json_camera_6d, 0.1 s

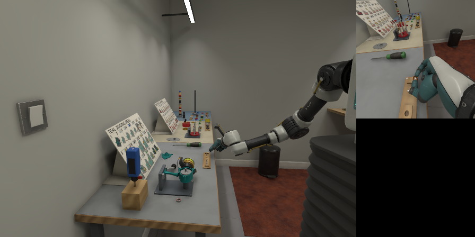R 197 197 1279, -64 65 41, 38 -20 90, 4, tips 18 33 106, 18 60 108, 6 44 67, -10 42 59, -22 41 53. Base. Camera 1300, -2 -98 -21
{"arm": {"position": [0.197, 0.197, 1.279], "rotation": [-0.667, -0.736, 0.118, 0.382, -0.200, 0.902], "gripper": 0.004, "thumb": [0.018, 0.033, 0.106], "index": [0.018, 0.060, 0.108], "middle": [0.006, 0.044, 0.067], "ring": [-0.010, 0.042, 0.059], "little": [-0.022, 0.041, 0.053]}, "base": [0.000, 0.000, 0.000]}

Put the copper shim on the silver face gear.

{"arm": {"position": [0.188, 0.192, 1.250], "rotation": [-0.724, -0.687, 0.067, 0.314, -0.242, 0.918], "gripper": 0.001, "thumb": [0.018, 0.034, 0.106], "index": [0.019, 0.056, 0.107], "middle": [0.006, 0.044, 0.067], "ring": [-0.010, 0.041, 0.059], "little": [-0.021, 0.041, 0.054]}, "base": [0.000, 0.000, 0.000]}
